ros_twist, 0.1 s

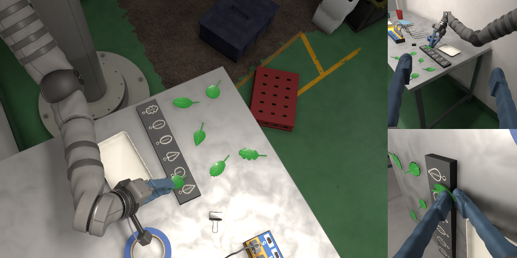R 580 -478 25, 39 59 -71, -39 -60 -70, 4. L 410 129 303, 4 -98 -19, -100 -3 -8, 124. Camera 694 -717 1029, -9 38 -92, 94 34 4

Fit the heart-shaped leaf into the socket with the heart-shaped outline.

right_twist: {linear: {x: 0.000, y: 0.000, z: 0.000}, angular: {x: 0.00, y: 0.00, z: 0.00}}
right_gripper: {position: 0.000}
left_twist: {linear: {x: 0.000, y: 0.000, z: 0.000}, angular: {x: 0.00, y: 0.00, z: 0.00}}
left_gripper: {position: 0.124}
